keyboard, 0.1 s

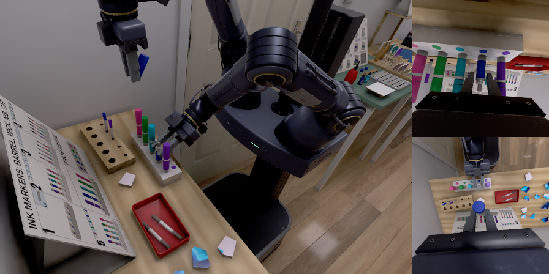R -131 275 516, 9 99 6, 58 0 -82, 19. L -78 543 557, -67 57 -48, 58 0 -81, 28. Base. Camera 631, 8 65 76, 99 -12 0

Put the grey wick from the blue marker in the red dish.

R> a3 r16 s3 k1 j2 x19 L> r11 w1
